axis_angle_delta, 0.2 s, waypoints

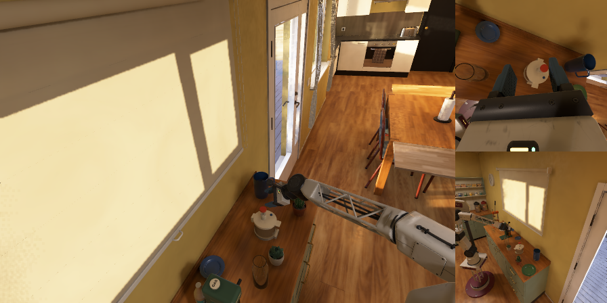R 686 201 1292, 55 56 -62, 84 -38 39, 60. Camera -95 564 2142, 81 -20 -55, -30 -95 -10

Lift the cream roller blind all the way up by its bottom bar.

position: -2.3 8.1 0.3; rotation: -0.22 -0.72 0.66 17.6; gripper: 3.6
